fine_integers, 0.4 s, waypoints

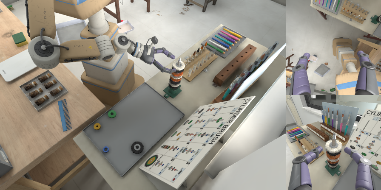R 536 -253 209, 87 29 -40, 32 -95 -1, 59, tips 0 -38 146, 0 38 147. L 422 213 479, 0 0 -100, 0 -100 0, 126, tips 0 75 146, 0 -74 147. Base. Camera 622 -822 804, -20 51 -83, 93 37 1
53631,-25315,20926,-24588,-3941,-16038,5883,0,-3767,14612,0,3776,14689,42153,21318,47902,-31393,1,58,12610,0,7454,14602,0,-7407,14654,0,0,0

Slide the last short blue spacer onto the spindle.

49448,-32601,19285,-25709,-1584,-16739,3455,0,-2592,14613,0,2448,14645,42146,21309,47900,-31402,-3,29,12610,0,7454,14602,0,-7407,14654,38,-18,11
